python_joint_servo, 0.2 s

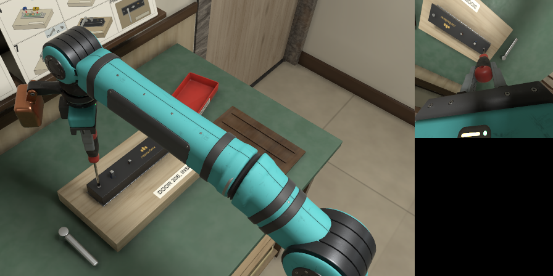R joints -9 18 64 0 98 -42, 817 117 266, -1 0 -100, -77 63 1, 31. Base. Camera 250 427 992, 41 -52 -75, -72 -69 8
arm.servo_j([-0.152, 0.312, 1.116, 0.005, 1.716, -0.731])
arm.gripper.move(0.031)
base.move(0.000, 0.000, 0.000)

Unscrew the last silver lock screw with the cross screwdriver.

arm.servo_j([-0.153, 0.303, 1.127, 0.002, 1.703, -0.125])
arm.gripper.move(0.022)
